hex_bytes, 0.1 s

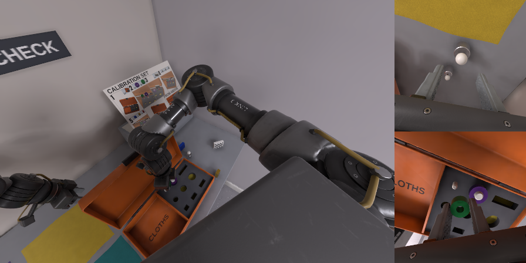R -129 578 217, 0 100 0, -2 0 100, 29. L -474 588 171, 15 97 22, -83 0 56, 56. Base. Head -30 48. Camera 705, 0 74 67, 100 0 0

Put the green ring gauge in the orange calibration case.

8287F4810800800800FFE8008008008008008007DD800800800800800
